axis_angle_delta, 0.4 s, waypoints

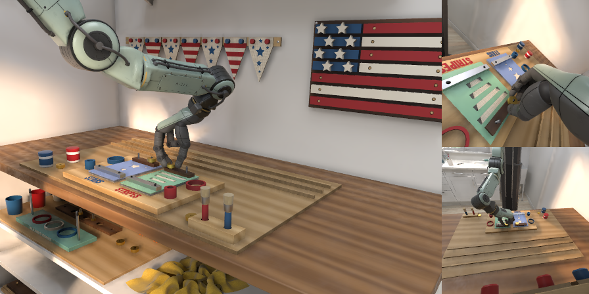R 564 193 65, -2 3 -100, -62 79 3, 19, tips 19 36 148, 31 74 150, 8 74 149, -13 48 77. Base. Camera 192 -825 380, 45 86 -24, 89 -45 2

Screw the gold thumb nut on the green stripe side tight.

position: -0.1 0.0 0.0; rotation: -0.01 0.00 -1.00 36.0; gripper: 0.1; thumb: 0.3 1.5 -0.4; index: -0.1 -0.6 -0.2; middle: 0.0 -0.6 -0.2; ring: 0.0 0.0 -0.5
base: 0.0 0.0 0.0
